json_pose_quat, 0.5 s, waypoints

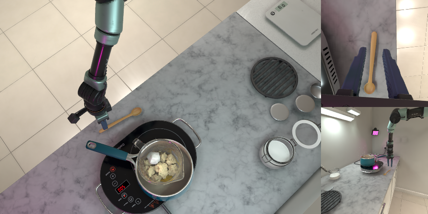R 418 -213 70, -4 -9 -100, -98 19 2, 30. Camera 847 -249 1089, -31 21 -93, 65 76 -4
{"arm": {"position": [0.418, -0.213, 0.070], "rotation": [0.043, 0.634, -0.771, 0.022], "gripper": 0.030}}

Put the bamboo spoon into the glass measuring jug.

{"arm": {"position": [0.418, -0.214, 0.049]}}
